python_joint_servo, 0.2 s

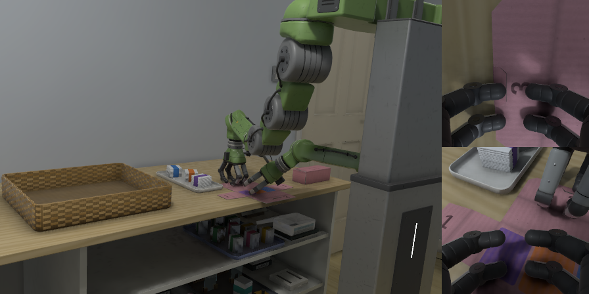R joints -31 -45 56 82 15 -52 101, 459 32 817, 63 40 -66, 53 -84 0, 18, tips 18 -17 131, 18 17 131, -18 17 130, -18 -17 130. L joints -20 31 10 60 44 -124 68, 577 16 799, 0 -1 -100, -100 -7 0, 18, tips 18 17 130, 18 -17 129, -18 -17 130, -18 17 130. Torso joints 694. Base. Camera -723 1012 1242, 80 -57 -18, -57 -82 6
right.servo_j([-0.535, -0.781, 0.981, 1.426, 0.270, -0.912, 1.770])
right.gripper.move(0.018)
right.move_thumb(0.018, -0.017, 0.131)
right.move_index(0.018, 0.017, 0.131)
right.move_middle(-0.018, 0.017, 0.130)
right.move_ring(-0.018, -0.017, 0.130)
left.servo_j([-0.344, 0.534, 0.172, 1.043, 0.765, -2.171, 1.179])
left.gripper.move(0.018)
left.move_thumb(0.018, 0.017, 0.130)
left.move_index(0.018, -0.017, 0.129)
left.move_middle(-0.018, -0.017, 0.130)
left.move_ring(-0.018, 0.017, 0.130)
torso.move(0.694)
base.move(0.000, 0.000, 0.000)

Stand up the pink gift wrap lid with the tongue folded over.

right.servo_j([-0.538, -0.764, 0.951, 1.398, 0.258, -0.873, 1.762])
right.gripper.move(0.019)
right.move_thumb(0.018, -0.017, 0.130)
right.move_index(0.018, 0.018, 0.131)
right.move_middle(-0.018, 0.023, 0.135)
right.move_ring(-0.018, -0.032, 0.138)
left.servo_j([-0.346, 0.530, 0.172, 1.046, 0.757, -2.168, 1.177])
left.move_thumb(0.018, 0.018, 0.131)
left.move_index(0.018, -0.015, 0.130)
left.move_ring(-0.018, 0.018, 0.131)
torso.move(0.692)
